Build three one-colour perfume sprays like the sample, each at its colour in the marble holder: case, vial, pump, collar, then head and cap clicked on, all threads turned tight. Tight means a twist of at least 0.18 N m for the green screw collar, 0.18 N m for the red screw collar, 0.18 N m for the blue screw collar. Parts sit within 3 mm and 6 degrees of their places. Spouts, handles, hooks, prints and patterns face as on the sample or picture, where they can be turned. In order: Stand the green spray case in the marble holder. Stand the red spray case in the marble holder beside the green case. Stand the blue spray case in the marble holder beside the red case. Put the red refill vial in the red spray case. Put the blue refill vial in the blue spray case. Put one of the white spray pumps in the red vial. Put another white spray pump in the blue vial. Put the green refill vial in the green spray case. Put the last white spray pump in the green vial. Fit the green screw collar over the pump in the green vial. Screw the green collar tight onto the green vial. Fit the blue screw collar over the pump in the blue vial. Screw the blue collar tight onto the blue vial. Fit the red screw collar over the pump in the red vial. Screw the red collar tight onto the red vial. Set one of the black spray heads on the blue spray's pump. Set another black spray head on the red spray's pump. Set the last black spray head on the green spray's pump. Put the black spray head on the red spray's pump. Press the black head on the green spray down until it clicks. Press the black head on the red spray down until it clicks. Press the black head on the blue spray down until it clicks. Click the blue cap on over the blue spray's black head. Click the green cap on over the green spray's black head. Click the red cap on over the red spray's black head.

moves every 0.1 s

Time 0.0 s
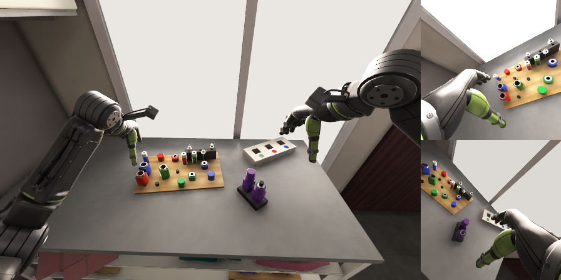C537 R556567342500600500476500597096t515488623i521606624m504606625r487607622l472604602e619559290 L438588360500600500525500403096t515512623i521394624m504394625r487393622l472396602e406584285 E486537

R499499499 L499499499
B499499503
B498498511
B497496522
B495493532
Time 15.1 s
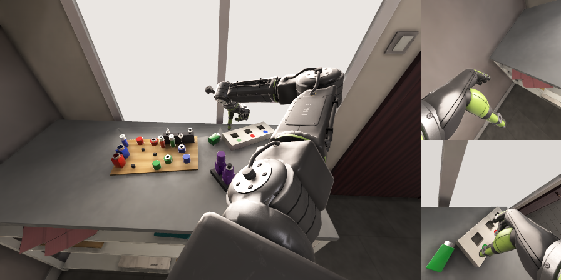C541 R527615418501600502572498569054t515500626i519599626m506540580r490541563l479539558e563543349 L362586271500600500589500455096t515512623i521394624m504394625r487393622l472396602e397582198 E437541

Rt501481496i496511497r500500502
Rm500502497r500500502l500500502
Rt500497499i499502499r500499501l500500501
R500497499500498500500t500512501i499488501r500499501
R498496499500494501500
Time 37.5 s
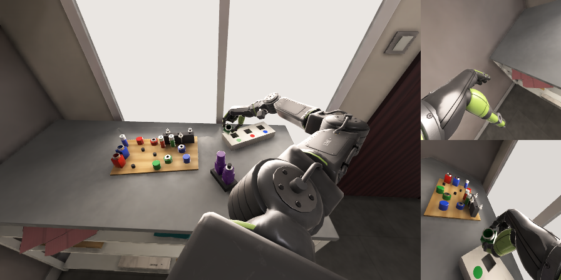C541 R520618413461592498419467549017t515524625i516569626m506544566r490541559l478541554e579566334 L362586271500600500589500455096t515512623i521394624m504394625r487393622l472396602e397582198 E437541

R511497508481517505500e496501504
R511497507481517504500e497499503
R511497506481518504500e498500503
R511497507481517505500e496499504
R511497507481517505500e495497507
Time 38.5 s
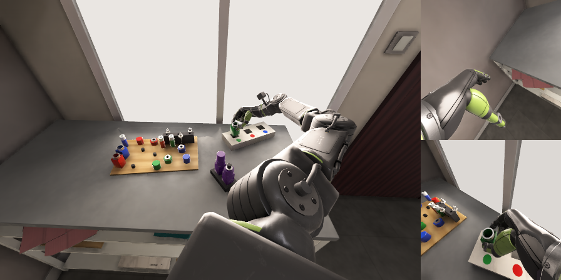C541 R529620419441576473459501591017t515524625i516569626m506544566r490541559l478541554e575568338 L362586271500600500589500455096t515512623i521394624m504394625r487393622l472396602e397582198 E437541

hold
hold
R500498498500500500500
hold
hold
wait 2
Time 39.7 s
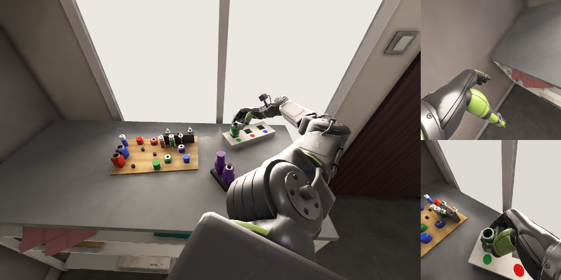C541 R529622419437573472459500591017t515524625i516569626m506544566r490541559l478541554e573571338 L362586271500600500589500455096t515512623i521394624m504394625r487393622l472396602e397582198 E437541

R502502499500501502500e497508501
R501503498e497510501
R500505498e496509501
hold
R500500499500500500500
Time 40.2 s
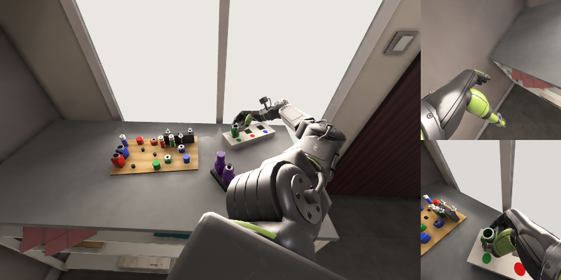C541 R529624419436571472460500592017t515524625i516569626m506544566r490541559l478541554e572575338 L362586271500600500589500455096t515512623i521394624m504394625r487393622l472396602e397583198 E437541

hold
hold
hold
hold
hold
R500502498
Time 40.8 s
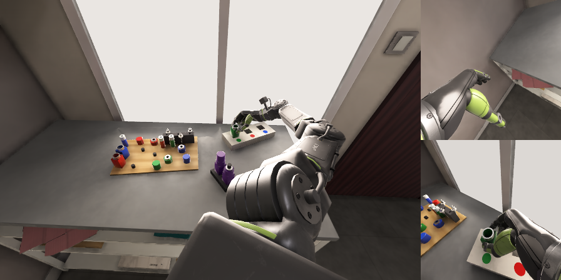C541 R529625420436571472460500591017t515524625i516569626m506544566r490541559l478541554e572575338 L362586271500600500589500455096t515512623i521394624m504394625r487393622l472396602e397583198 E437541

R500505498
R501506499e495509501
R500505499e495510500
hold
hold
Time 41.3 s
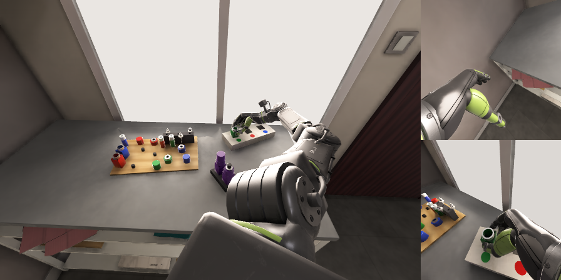C541 R529628419436571472460500592017t515524625i516569626m506544566r490541559l478541554e570579338 L362586271500600500589500455096t515512623i521394624m504394625r487393622l472396602e397582198 E437541

hold
R500499499500499500500t500503499i500497499
Rt500499500i500499500
R500498499501499500500t500498500i500502500
Rt500496500i500504500
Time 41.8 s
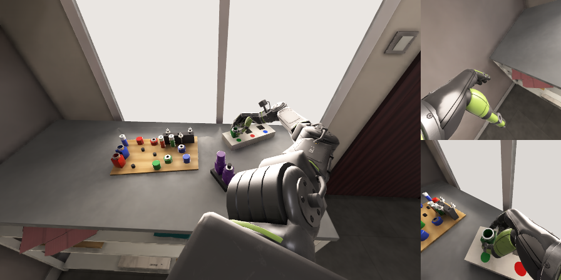C541 R529628419436572471458499591020t515522625i516570626m506544566r490541559l478541554e570579339 L362586271500600500589500455096t515512623i521394624m504394625r487393622l472396602e397582198 E437541

R501498498501499501500t500493500i500508500m500500502r500500502l500500501
R501496498t500495500m500500505r500499504l500500502e497505501
R500489498t500498500i500504500m500500506r500499505l500500503e501503498
R499480499m500500505r500499505l500500502e505495497
R500470499500501499500m500500503r500500502l500500502e508490497
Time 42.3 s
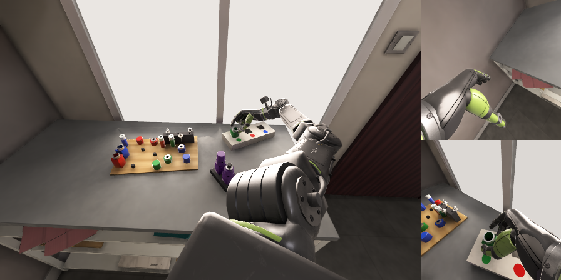C541 R529623419436571471458499591028t515517625i515577626m506543572r490540564l478541557e571578338 L362586271500600500589500455096t515512623i521394624m504394625r487393622l472396602e397582198 E437541

R500464498m500500502r500500502e510485496
R500465498501501496500l501498503e511482495
R499470498502501493500l500499501
R498480498504501489500l500499501
R498491498506500486500l500500501
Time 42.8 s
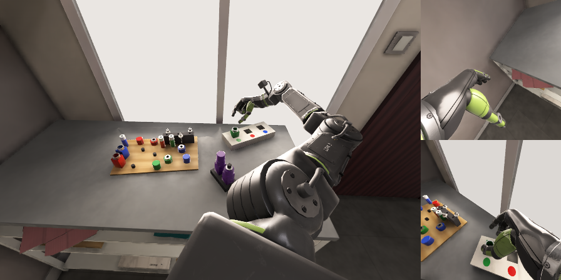C541 R529608419446581476460500592028t515517624i515577626m506543574r490540566l478539559e577570335 L362586271500600500589500455096t515512623i521394624m504394625r487393622l472396602e397582198 E437541

R498495497507499484500
R498496497507500484500
R498496498508500484500
R498495498508500484500
R497495497507500484500
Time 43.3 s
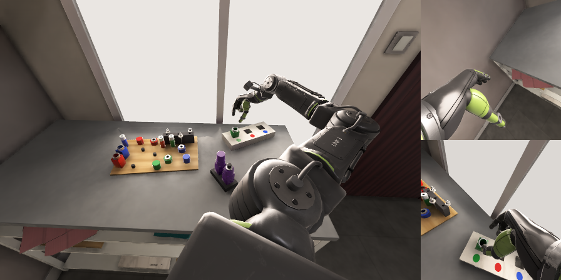C541 R529607419471595487460500591028t515517624i515577626m506543574r490540566l478539560e580562333 L362586271500600500589500455096t515512623i521394624m504394625r487393622l472396602e397582198 E437541

R497496497507500485500
R497497498507499486500
R498497498506499487500
R498497498505500489500
R499497498503500493500
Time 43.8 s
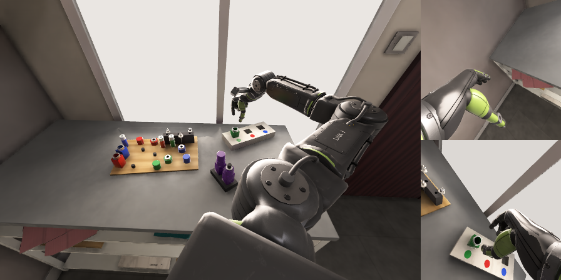C541 R529606419498600499459500591028t515517624i515577626m506543574r490540566l478539560e581556333 L362586271500600500589500455096t515512623i521394624m504394625r487393622l472396602e397582198 E437541

R500498498502500497500
hold
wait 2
Rt500499500i500501500m500500501
R500498499t500493501i501508501m499501512
Rt500483501i504518501m498514534
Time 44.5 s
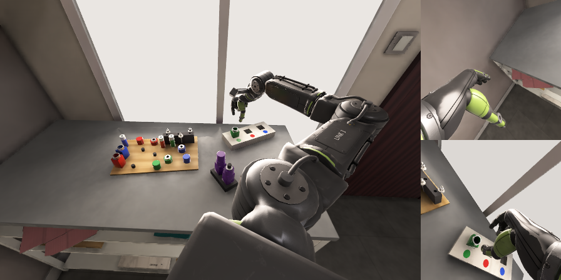C541 R529606419500600500459500591030t515516625i516579626m506543577r490540566l478539560e581556333 L362586271500600500589500455096t515512623i521394624m504394625r487393622l472396602e397582198 E437541

Rt500475499i505522499m499544547
Rt500477497i506521497m501558538
Ri505513497m502549518
Rm502527503
Rt500498500
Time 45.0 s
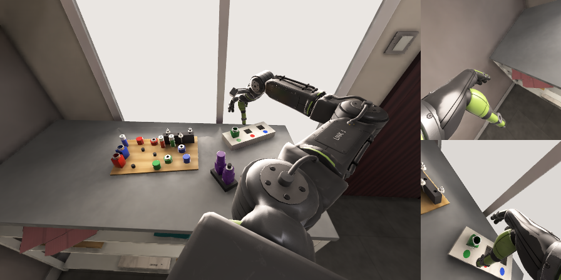C541 R529606419500600500459500591096t515488623i523606624m506603626r490540566l478539560e581556333 L362586271500600500589500455096t515512623i521394624m504394625r487393622l472396602e397582198 E437541

Rm500503499
hold
hold
hold
R492497496500499500500t500505501i500492501m500494500
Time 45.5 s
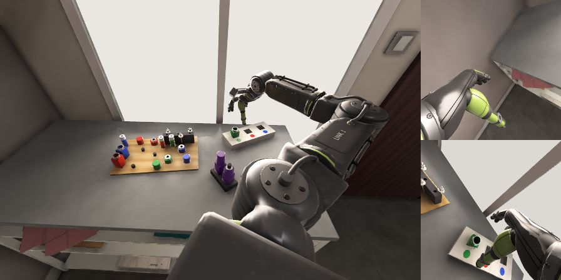C541 R529606419500600500459500591096t515488623i524606624m506606625r490540566l478539560e581556333 L362586271500600500589500455096t515512623i521394624m504394625r487393622l472396602e397582198 E437541

R482496493500498500500t500511501i500483501m500487500
R468498488500496500500t500513501i500484501m500487500
R456502483500494500500t500513500i500487500m500488500
R447504480500492500500t500512500i500487500m500488500
R445505480500492500500t500513500i500487500m500488500
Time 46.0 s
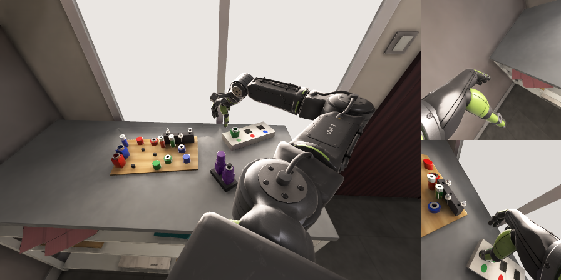C541 R507607412500600500450500586062t515507624i524582625m506587625r490540566l478539560e577554338 L362586271500600500589500455096t515512623i521394624m504394625r487393622l472396602e397582198 E437541

R444505480500492500500t500514500i500493500m500488500
R442504479500492500500i500495500m500490500
R443504479500492500500t500503500i500497500m500495500
R444504480500493501500t500502500m500497500
R444504479500492501500l501500499
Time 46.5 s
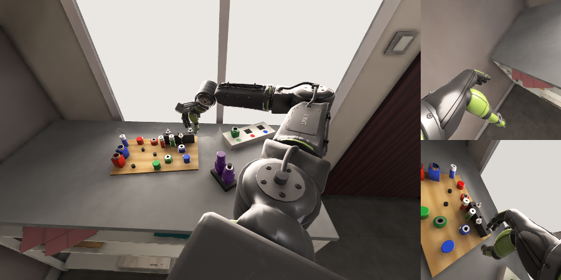C541 R478610402500600500439500579043t515517624i524575625m506576625r490540566l478539560e562554350 L362586271500600500589500455096t515512623i521394624m504394625r487393622l472396602e397582198 E437541

R444505479500492500500t500505500i500498500m500497500r500500497l501500498
R444505480500492500500t500501500i500499500m500499500r499500500l501500500
R444504480500493500500t500505499i500497500m500497499r500500499l500500499
R444504480500493500500t500499500i500501500m500501500r500500502l500500501
R444504480500492501500e453501512
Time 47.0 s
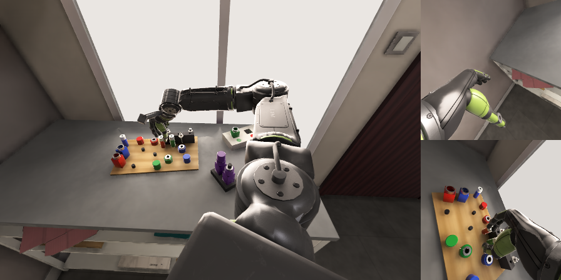C541 R443614390500600499427501568037t515521624i523573625m506573625r490540565l479539559e539555360 L362586271500600500589500455096t515512623i521394624m504394625r487393622l472396602e397582198 E437541

R443504479500492501500e450500509
R444504480501492500500e449501505
R444505480501492500500e449504501
R444504480500493501500e448503498
R448504481500493501500
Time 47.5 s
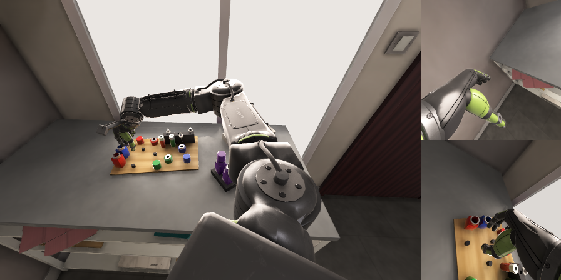C541 R412616379500600499417501556040t515519624i524574625m506574625r490540566l479539560e511554362 L362585271500600500589500455096t515512623i521394624m504394625r487393622l472396602e397581198 E437541

R456504484501494500500
R469505488501496501500
R484508493500498501500
R495506497
hold
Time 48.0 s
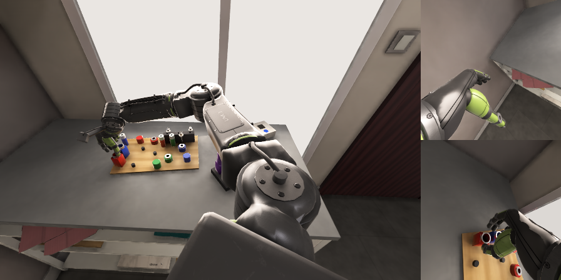C541 R400619375500600499415500552040t515519624i524574625m506574625r490540566l479539560e497557359 L363585271500600500589500455096t515512623i521394624m504394625r487393622l472396602e397582199 E437541

R501498499
hold
hold
hold
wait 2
R501504500
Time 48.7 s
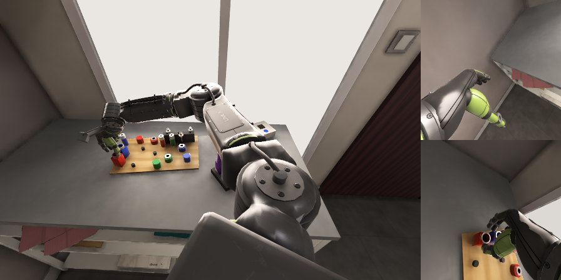C541 R400619375500600500415500552040t515519624i524574625m506574625r490540566l479539560e497557359 L363585271500600500589500455096t515512623i521394624m504394625r487393622l472396602e397582199 E437541

R502510501
R501511500
R501509499
R500504498
hold
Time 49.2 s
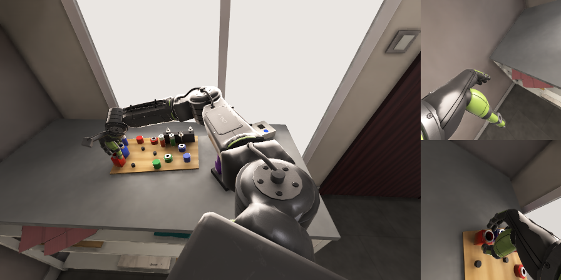C541 R400624376500600499415500552040t515519624i524574625m506574625r490540566l479539560e497559358 L363585271500600500589500455096t515512623i521394624m504394625r487393622l472396602e397582199 E437541

hold
R501499499
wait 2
Rt500505500i500496500m500495500
hold
Rt500505500i500496500
Rt500504500i500496500m500495500
